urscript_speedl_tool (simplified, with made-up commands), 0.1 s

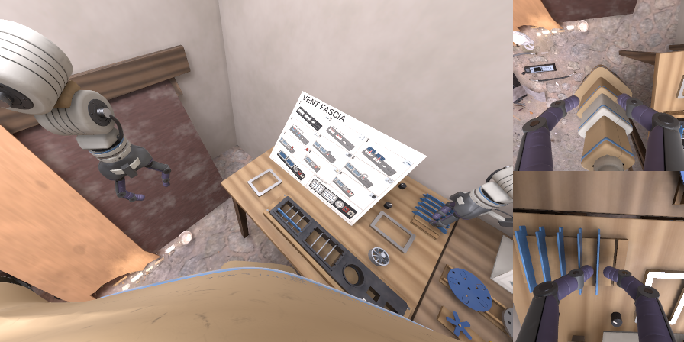R 607 568 205, 0 100 0, -74 0 -67, 13, tips 0 -15 146, 0 14 146. L -276 398 225, 0 100 0, 79 0 61, 50, tips 0 34 146, 0 -33 147. Base. Camera 608, 0 81 58, 100 0 0

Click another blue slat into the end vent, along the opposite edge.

right: speedl(in_tool([0.000, -0.001, 0.031, 0.00, 0.00, 0.00]), a=5)
right: rq_move(229)
right: set_thumb([0.000, 0.000, 0.000])
right: set_index([0.000, 0.000, 0.000])
left: speedl(in_tool([0.000, 0.000, 0.000, 0.00, 0.00, 0.00]), a=5)
left: rq_move(154)
left: set_thumb([0.000, 0.000, 0.000])
left: set_index([0.000, 0.000, 0.000])
set_base([0.000, 0.000, 0.00])
